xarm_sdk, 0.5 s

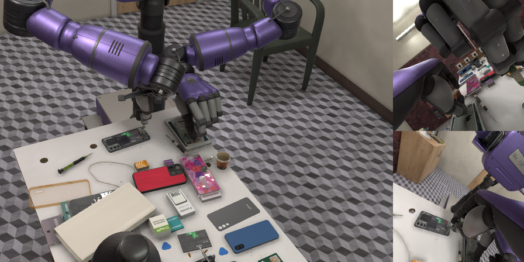R 633 -314 109, -11 4 -99, -98 18 11, 0, tips 28 71 217, 42 92 220, 10 90 219, -18 75 98, -39 73 89. L 764 -168 59, 62 -6 -78, -78 7 -62, 12, tips 29 -54 196, 30 -110 198, 11 -76 130, -17 -70 116, -37 -69 104. Camera 1810 -852 1126, -65 42 -64, 48 87 8
right.set_servo_cartesian([633.3, -313.7, 109.2, 173.5, 1.3, -100.6])
right.set_gripper_position(0)
right.move_thumb(27.7, 70.5, 217.0)
right.move_index(41.9, 91.9, 219.7)
right.move_middle(10.3, 90.2, 219.0)
right.move_ring(-17.5, 75.3, 97.6)
right.move_little(-38.7, 72.9, 89.2)
left.set_servo_cartesian([764.5, -167.9, 58.8, -141.7, 0.0, -95.4])
left.set_gripper_position(62)
left.move_thumb(29.1, -54.4, 195.8)
left.move_index(30.2, -109.6, 197.9)
left.move_middle(11.0, -76.0, 129.9)
left.move_ring(-17.2, -70.5, 115.6)
left.move_little(-37.1, -68.5, 104.0)

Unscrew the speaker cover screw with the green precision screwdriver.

right.set_servo_cartesian([629.7, -316.4, 113.0, 173.5, 1.5, -144.1])
right.move_thumb(27.6, 79.6, 214.2)
right.move_index(40.0, 85.6, 217.4)
right.move_middle(10.2, 86.0, 217.1)
right.move_ring(-18.2, 75.3, 97.5)
right.move_little(-37.8, 72.8, 89.4)
left.set_servo_cartesian([764.3, -168.2, 58.9, -141.7, 0.1, -95.4])
left.set_gripper_position(61)
left.move_thumb(29.3, -54.0, 195.8)
left.move_index(30.1, -109.2, 197.8)
left.move_middle(11.0, -76.3, 130.3)
left.move_ring(-17.3, -70.6, 115.8)
left.move_little(-37.3, -68.3, 103.2)
